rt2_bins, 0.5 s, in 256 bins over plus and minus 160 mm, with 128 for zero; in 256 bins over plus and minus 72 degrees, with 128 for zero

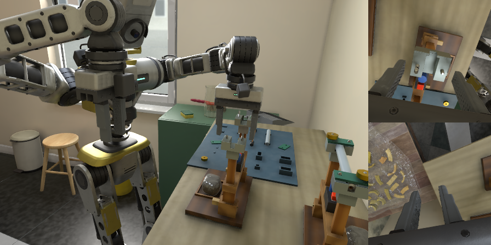R 403 -329 342, 0 0 -100, -20 98 0, 29. L 514 -30 277, -1 1 -100, -95 -30 1, 74. Base. Camera 790 -615 532, -57 75 -34, 79 61 2

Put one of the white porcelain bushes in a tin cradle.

0 128 128 128 128 128 128 187 118 152 167 128 127 137 84 128 128 128
